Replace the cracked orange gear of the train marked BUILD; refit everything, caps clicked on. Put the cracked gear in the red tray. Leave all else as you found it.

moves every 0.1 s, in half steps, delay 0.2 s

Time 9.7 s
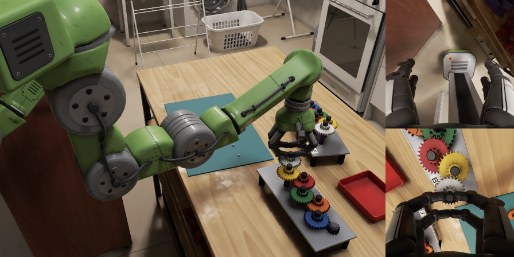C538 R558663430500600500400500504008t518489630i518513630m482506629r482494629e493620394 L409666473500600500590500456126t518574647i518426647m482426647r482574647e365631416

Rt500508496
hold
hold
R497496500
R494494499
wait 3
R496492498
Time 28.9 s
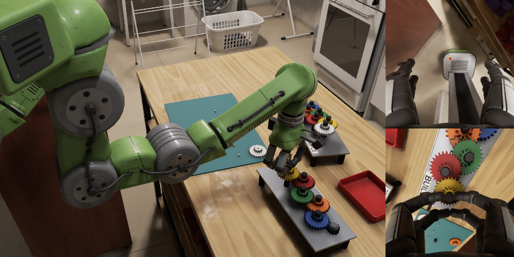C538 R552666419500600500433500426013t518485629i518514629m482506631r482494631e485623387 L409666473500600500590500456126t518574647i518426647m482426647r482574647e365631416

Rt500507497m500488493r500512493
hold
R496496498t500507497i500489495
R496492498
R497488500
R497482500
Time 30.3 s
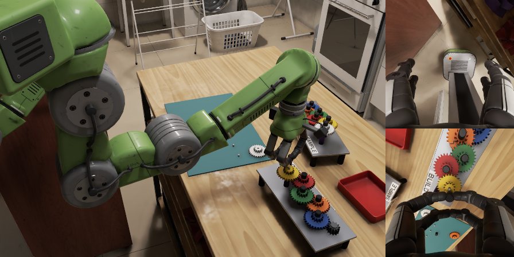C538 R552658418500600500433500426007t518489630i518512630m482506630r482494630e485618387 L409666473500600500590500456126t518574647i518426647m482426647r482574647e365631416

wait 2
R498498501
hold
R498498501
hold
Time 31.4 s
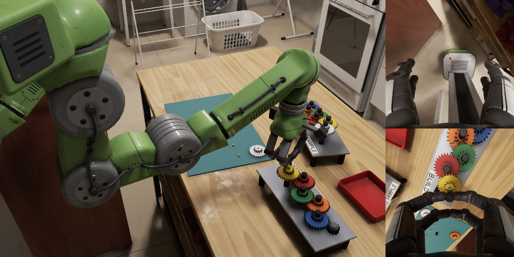C538 R552658420500600500433500425007t518489630i518512630m482506630r482494630e485618388 L409666473500600500590500456126t518574647i518426647m482426647r482574647e365631416

R440500569500484500500t500505497i500493497m500491495r500509495
R431512578500482500500r500508495
R430522579501482502500m500492496
R431530578501482502500
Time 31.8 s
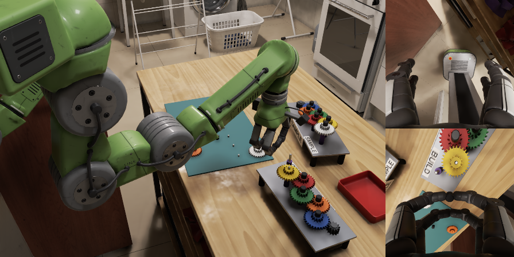C538 R540658433501600499442500419008t518488630i518513630m482506631r482495631e480619391 L409666473500600500590500456126t518574647i518426647m482426647r482574647e365631416

R434534578501482502500i500493497r500507496
R434536578500482500500t500504498
R433536579503482500500
R433534579503482500500
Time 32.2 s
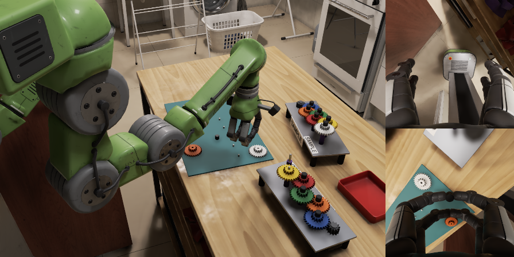C538 R527665450500600499453499412008t518488630i518513630m482506631r482495631e476624396 L409666473500600500590500456126t518574647i518426647m482426647r482574647e365631416

R431532578501482502500
R433530576502484499500m500493496
R434532578503482500500
R434534578503482500500
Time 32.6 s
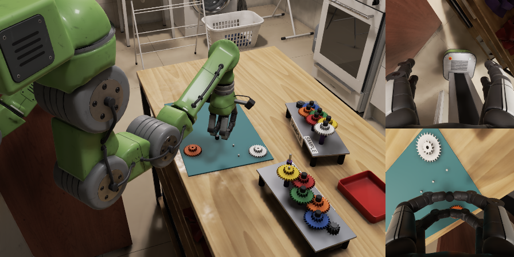C538 R513673466500600499464499407008t518488630i518513630m482506631r482495631e473628403 L409666473500600500590500456126t518574647i518426647m482426647r482574647e365631416

R436536577503482500500
R439540571503484500500
R446542561503486500500
R464544541503490500500
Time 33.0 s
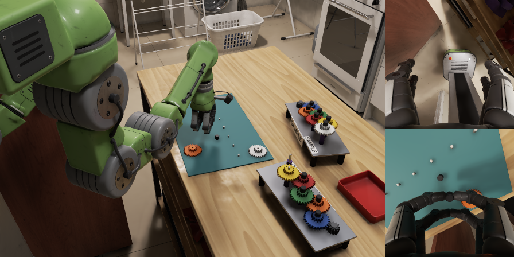C538 R500681482500600499476499403008t518488630i518513630m482506631r482495631e470631413 L409666473500600500590500456126t518574647i518426647m482426647r482574647e365631416

R481544521e496522514
R494540505
R500530500t500503498i500495497m500494497r500505497
R502514499t500501499i500498499m500498499r500502499
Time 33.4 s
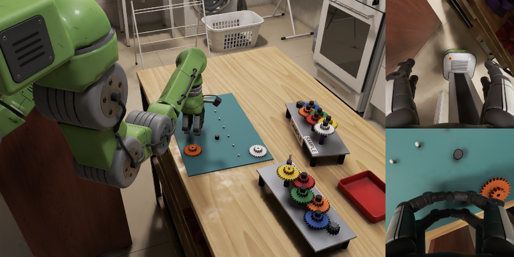C538 R494690488500600499481499402008t518488630i518513630m482506631r482495631e469635416 L409666473500600500590500456126t518574647i518426647m482426647r482574647e365631416

Rt500499500i500501500m500501500r500499500
Rt500499500i500501500r500499500
Rt500498500i500502500m500502500r500498500
Rt500498500i500502500m500503500r500497500
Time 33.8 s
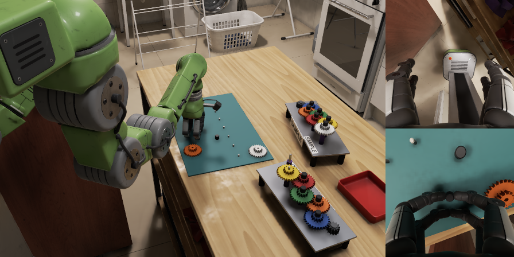C538 R494692489500600500481500402011t518487631i518514631m482507631r482493631e469635416 L409666473500600500590500456126t518574647i518426647m482426647r482574647e365631416

Rt500494500i500506500m500507500r500493500
Rt500491501i500509500m500513500r500486500
Rt500491501i500510500m500514500r500486500
Rt500493501i500507500m500510500r500491500
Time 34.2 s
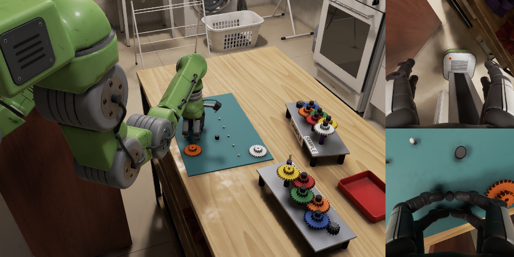C538 R494692489500600500481500402021t518482630i518518630m482513630r482488630e469635416 L409666473500600500590500456126t518574647i518426647m482426647r482574647e365631416

Ri500501500m500502500r500498500
hold
Rt500503500i500495500r500502500
Ri500499500m500499500r500501500
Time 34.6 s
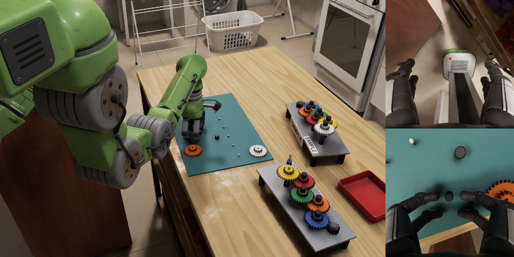C538 R494692488500600500481500402032t518476631i518524630m482521630r482480630e469635416 L409666473500600500590500456126t518574647i518426647m482426647r482574647e365631416

Rt500506499i500497499m500497499r500503499
Rt500506498i500496497m500494497r500506497
hold
Rt500503499i500496499
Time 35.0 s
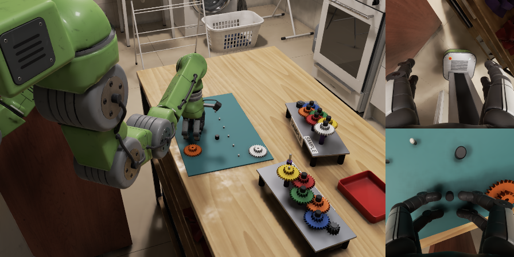C538 R494692489500600500481500402023t518482630i518520629m482518629r482483629e469635416 L409666473500600500590500456126t518574647i518426647m482426647r482574647e365631416

Rt500498501i500500502m500504502r500496502
Rt500497502i500501503r500495503
Rm500504503
hold
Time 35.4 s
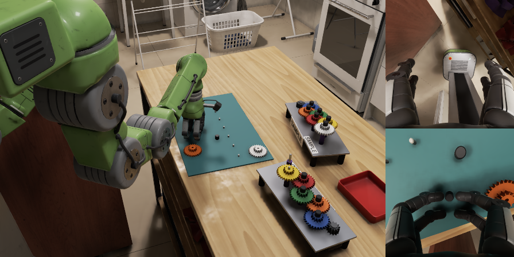C538 R494692489500600500481500402020t518482630i518518630m482517629r482483629e469635416 L409666473500600500590500456126t518574647i518426647m482426647r482574647e365631416

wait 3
R500502497m500501500
hold
hold
Ri500501500
hold
hold
R500484497t500497500i500503500m500503500r500497500
R502464496m500503500
R508446488t500498500m500502500
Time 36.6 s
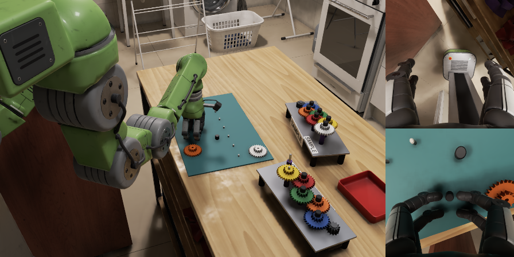C538 R494692489500600500481500402022t518481631i518519630m482519630r482481630e469635416 L409666473500600500590500456126t518574647i518426647m482426647r482574647e365631416

R517442476500504500500t500499500m500501500
R535446454500510500500
R551454436497516500500t500499500i500501500m500501500r500499500
R561462423497518500500
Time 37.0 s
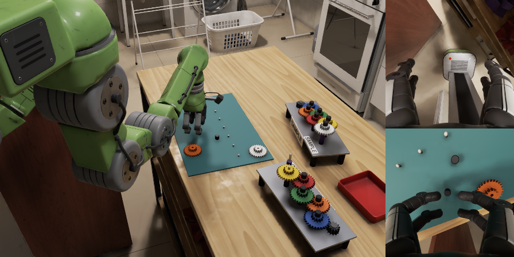C538 R497681485500600501479501402027t518478631i518522630m482522630r482478630e470632413 L409666473500600500590500456126t518574647i518426647m482426647r482574647e365631416

R564464420498518501500t500498500i500502500m500502500r500498500
R564466420498516501500t500499500
R564468420497516500500t500498500i500502500m500502500r500498500
R563468419497518500500t500499500
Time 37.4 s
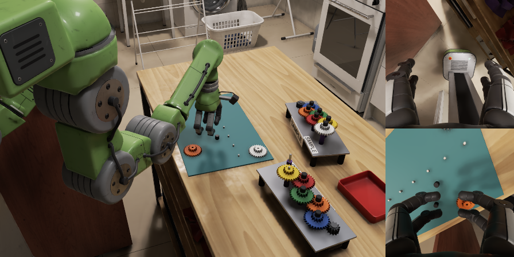C538 R510673470500600501467501406030t518477631i518523630m482523630r482477631e473630404 L409666473500600500590500456126t518574647i518426647m482426647r482574647e365631416

R563468419497518500500t500499500
R563466419499518498500t500499500i500501500r500499500
R564466420499518498500m500501500
R564464420498518501500
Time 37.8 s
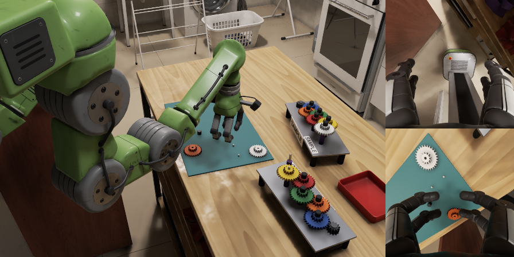C538 R523667454500600500456500410033t518476631i518524631m482524630r482476631e475626397 L409666473500600500590500456126t518574647i518426647m482426647r482574647e365631416

R564466420498516501500
R563470419499518498500
R563474419499518498500
R562486420497518500500
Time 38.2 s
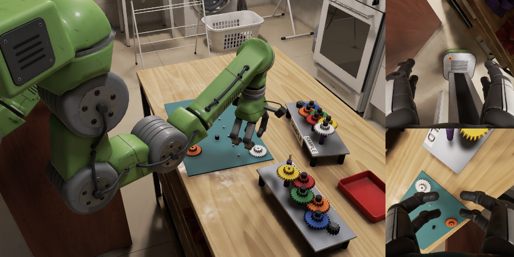C538 R537660438500600501445501416034t518475630i518525631m482525631r482475631e480621392 L409666473500600500590500456126t518574647i518426647m482426647r482574647e365631416

R558498428497516500500
R543508442499512498500
R530506461500508497500
R514504479
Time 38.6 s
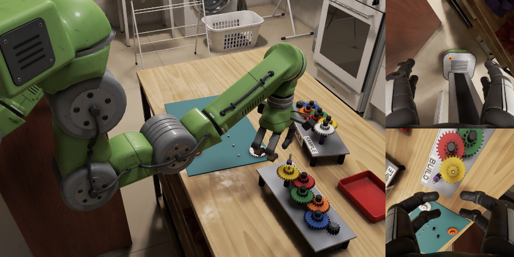C538 R549658422500600500435500424034t518475630i518525631m482525631r482475631e485620388 L409666473500600500590500456126t518574647i518426647m482426647r482574647e365631416

hold
hold
hold
hold
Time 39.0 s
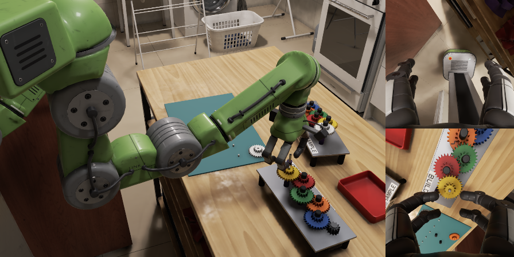C538 R553659418500600500433500426034t518475630i518525631m482525631r482475631e486620387 L409666473500600500590500456126t518574647i518426647m482426647r482574647e365631416

hold
R497498500
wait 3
R497508500500510500500
R498518501500518500500
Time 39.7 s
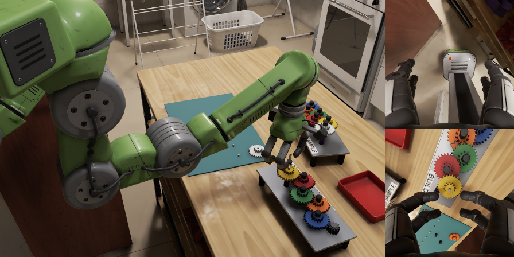C538 R552659419501600500433500425034t518475630i518525631m482525631r482475631e486620387 L409666473500600500590500456126t518574647i518426647m482426647r482574647e365631416

R498526501500518500500e500512500
R498528501500514500500e497508500
R497530500
R497526500t500503500i500497500m500497500r500503500
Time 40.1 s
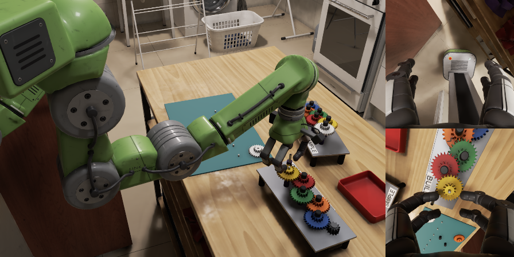C538 R552663419500600500426500433034t518475630i518525631m482525631r482475631e485623388 L409666473500600500590500456126t518574647i518426647m482426647r482574647e365631416

R499516498t500505500i500495500m500495500r500505500
R499506498t500505500r500505500
Ri500495500m500495500r500505500
R497502500t500502500i500495500m500495500r500505500
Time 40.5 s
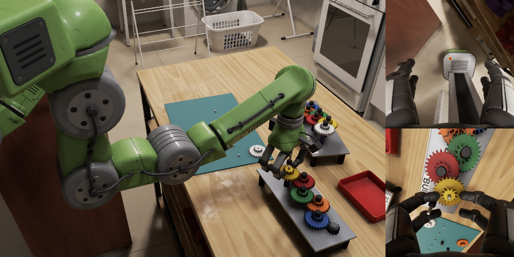C538 R553668419500600500425500434027t518478630i518522630m482522631r482478631e485625387 L409666473500600500590500456126t518574647i518426647m482426647r482574647e365631416

Rt500497500i500501500m500495500r500505500
Rm500495500r500505500
Rm500495500r500505500
Ri500501501m500495500r500505500
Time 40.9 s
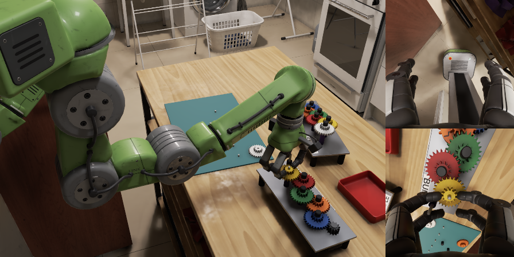C538 R552668419501600500424500434025t518479630i518520630m482517631r482484631e485625387 L409666473500600500590500456126t518574647i518426647m482426647r482574647e365631416

Rm500495500r500505500
Ri500501501m500495500r500505500
Rm500495500r500505500
Rm500495500r500505500
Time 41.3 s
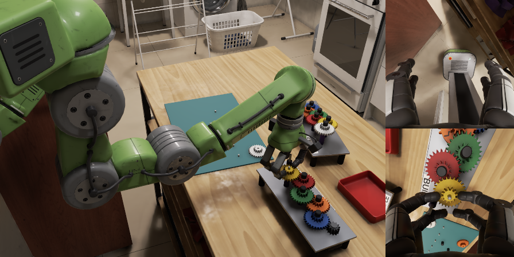C538 R552668419501600500424500434027t518477630i518521630m482511631r482489631e485625387 L409666473500600500590500456126t518574647i518426647m482426647r482574647e365631416

Rm500495500r500505500
Rt500505500i500497500m500497498r500503498
Rt500509498i500492497m500493494r500507494
Rt500511497i500488495m500489492r500511492
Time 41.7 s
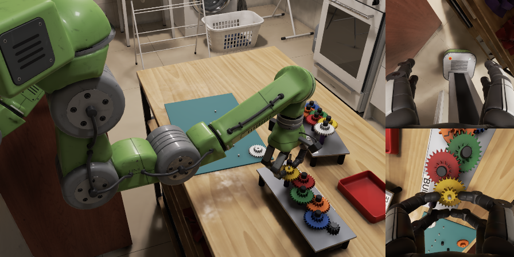C538 R552668419501600500424500434027t518478630i518521630m482507631r482494631e485625387 L409666473500600500590500456126t518574647i518426647m482426647r482574647e365631416

Rm500490493r500510493
Rt500509497i500487495m500488494r500512494
Ri500486495
Rr500512493
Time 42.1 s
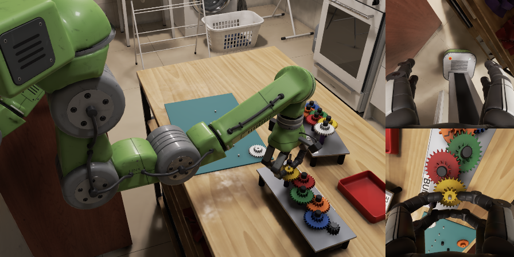C538 R553668419501600500425500434021t518482630i518519629m482506629r482494629e485625387 L409666473500600500590500456126t518574647i518426647m482426647r482574647e365631416

Ri500487494
hold
hold
R498486497
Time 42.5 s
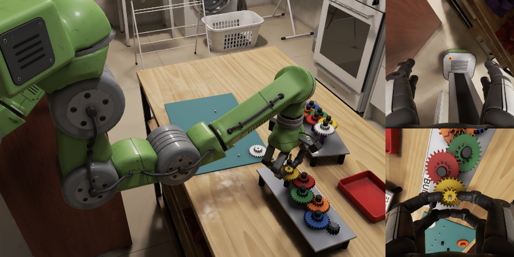C538 R553668419501600500425500434021t518482630i518519630m482506630r482495630e485625387 L409666473500600500590500456126t518574647i518426647m482426647r482574647e365631416

R498472497
R497460500
R496456498
R496456501
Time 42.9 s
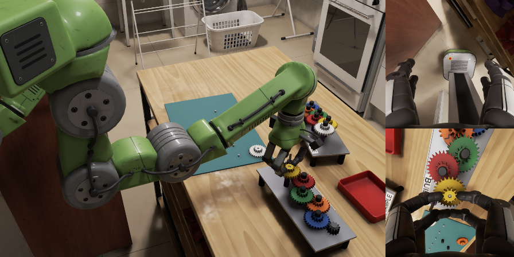C538 R553663419500600500425500434020t518482631i518519630m482506630r482495630e485622387 L409666473500600500590500456126t518574647i518426647m482426647r482574647e365631416

R491460505
R478470520500498500500
R463482534500496500500
R446498554500492500500
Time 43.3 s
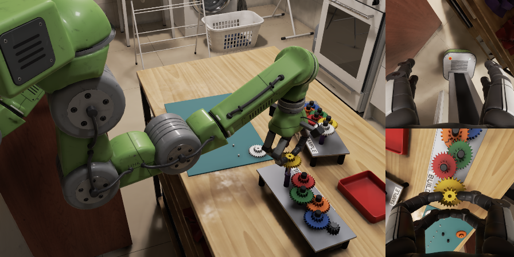C538 R551656421501600500425500434020t518482631i518519630m482506630r482495630e485617388 L409666473500600500590500456126t518574647i518426647m482426647r482574647e365631416

R433514566500490500500
R426530571501490502500
R428544570500490503500
R431552568501490502500
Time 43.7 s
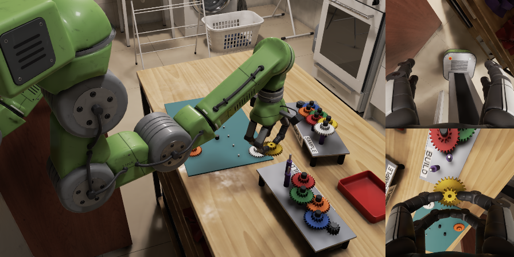C538 R538658434501600500429500430020t518482631i518519630m482506630r482495630e479620391 L409666473500600500590500456126t518574647i518426647m482426647r482574647e365631416

R434556565500492500500
R434560565501492502500
R437562563501490502500
R442564556503492500500
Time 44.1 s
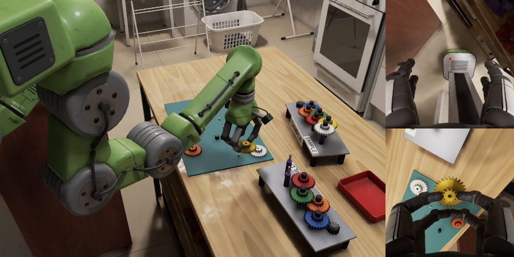C538 R524670448500600499434499425020t518482631i518519630m482506630r482495630e474629394 L409666473500600500590500456126t518574647i518426647m482426647r482574647e365631416

R451562547502492499500
R467558532
R481552518
R494544505
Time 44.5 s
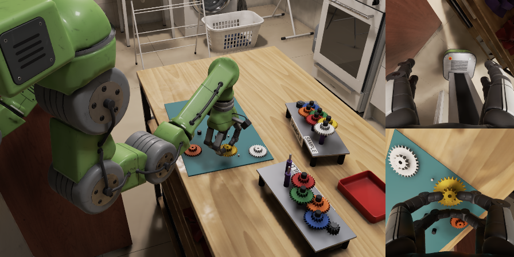C538 R514683458500600499438499422020t518482631i518519630m482506630r482495630e471636397 L409666473500600500590500456126t518574647i518426647m482426647r482574647e365631416

R497532500t500507497i500490496m500491495r500509495
R500516497t500502499i500496499m500497498r500503498
Rt500499500i500501500m500501500r500499500
Rt500498500
